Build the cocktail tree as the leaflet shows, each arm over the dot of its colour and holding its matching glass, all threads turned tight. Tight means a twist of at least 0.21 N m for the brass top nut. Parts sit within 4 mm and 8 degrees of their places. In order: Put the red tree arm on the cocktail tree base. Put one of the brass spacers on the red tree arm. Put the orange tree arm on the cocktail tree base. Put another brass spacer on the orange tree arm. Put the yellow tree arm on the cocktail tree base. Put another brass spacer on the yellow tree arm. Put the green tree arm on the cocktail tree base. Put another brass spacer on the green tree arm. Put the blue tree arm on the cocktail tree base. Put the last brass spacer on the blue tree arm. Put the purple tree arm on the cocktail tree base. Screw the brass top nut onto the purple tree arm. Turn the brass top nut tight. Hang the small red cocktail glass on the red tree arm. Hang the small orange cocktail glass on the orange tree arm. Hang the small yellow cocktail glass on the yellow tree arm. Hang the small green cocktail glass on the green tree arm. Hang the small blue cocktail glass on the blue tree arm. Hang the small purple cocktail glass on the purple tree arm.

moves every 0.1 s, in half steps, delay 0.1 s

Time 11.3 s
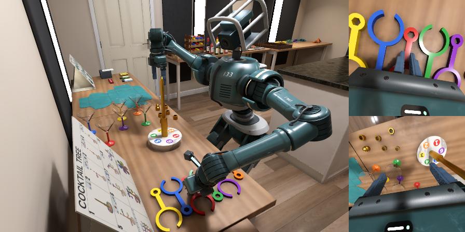C527 R478578491500600500544500410110e482535564 L513643376478587545590500544013e594572368

R512520514504512490460 L500478503500498500500
R522544529509524478460 L500456511500496500500
R534568545513538463460 L500442530500490500500
R544584555511548453460e488550549 L500444550499484499500e530478503
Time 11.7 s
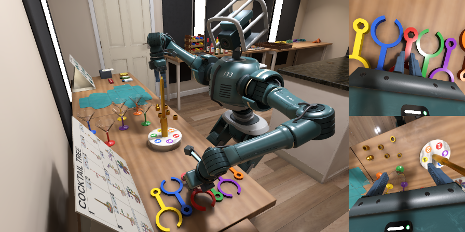C527 R481584495511599504534500406096e481537566 L513638377477587544589500546013e596571368

R549592559508552447460e492564567 L500444571499476499500e535478503
R550590558504552446460e500574579 L499442589499470499500e534482504
R549588553499552445500e510582589 L501442596499466499500e528484505
R544584549495550449500e524582591 L501442599499464499500e514480505
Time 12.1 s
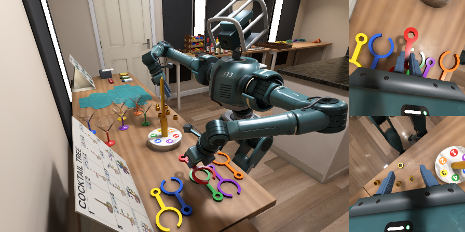C527 R490601506544590500501499400065e479550579 L513627391471588539581500559013e603567369

R534566537493540461500 L501444599499464499500e500472506
R524546525493528472500 L499446600500464497500
R510522512497514486500 L501448599500464497500
R503508506498506496500 L499448600500464497500
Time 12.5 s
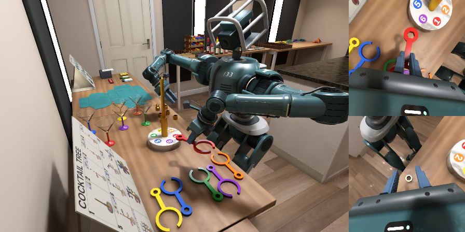C527 R498616514567571478469500405043e484564595 L513614414463589527560500580013e603561370

L498448602500464497500
L498450602501464499500e436412536
L495454605503462500500e431402551
L491456604503462503500e427402566
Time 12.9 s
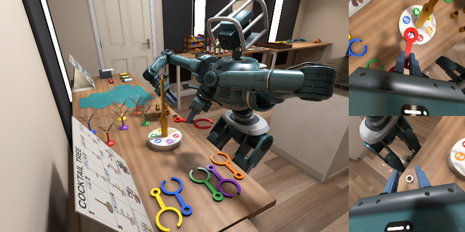C527 R498616515567571477468500405043e485566597 L513603436458590516537501593013e592545375

L484460602503464506500e425406581
L477464596504466507500e431416589
L476474576504474507500e446436578
L482482552503482506500e465460558
